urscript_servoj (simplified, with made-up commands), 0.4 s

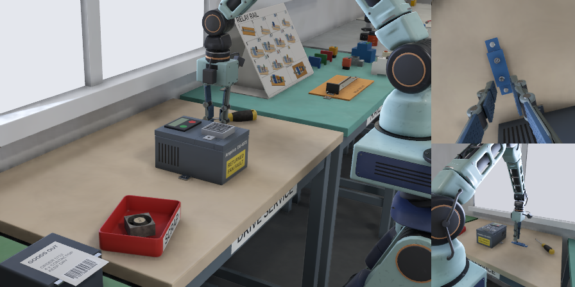R joints 8 37 10 100 -8 44 94, 536 -5 51, -1 0 -100, -100 -3 1, 27. Torso joints 380. Base. Camera -253 1296 593, 48 -80 -36, -85 -53 3
servoj([0.1363, 0.6520, 0.1677, 1.7401, -0.1444, 0.7710, 1.6479])
rq_move(205)
set_torso([0.380])
set_base([0.000, 0.000, 0.0000])

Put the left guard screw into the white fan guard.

servoj([0.1394, 0.6616, 0.1666, 1.7491, -0.1436, 0.7466, 1.6418])
